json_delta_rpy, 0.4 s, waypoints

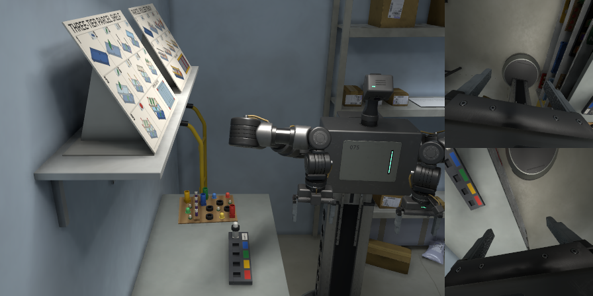R 395 -234 327, 0 0 -100, 0 100 0, 110. L 372 117 285, 0 0 -100, 0 -100 0, 110. Base. Camera 1591 -407 1060, -92 -10 -37, -11 99 -1

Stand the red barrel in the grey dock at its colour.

{"right": {"position": {"x": -2.9, "y": -0.3, "z": 1.4}, "rotation": {"roll": 0.0, "pitch": -0.2, "yaw": 0.0}}, "left": {"position": {"x": -2.5, "y": 0.0, "z": 1.0}, "rotation": {"roll": 0.0, "pitch": -0.2, "yaw": 0.0}}, "base": {"forward": 2.2, "left": 0.0, "turn_left": -1.7}}
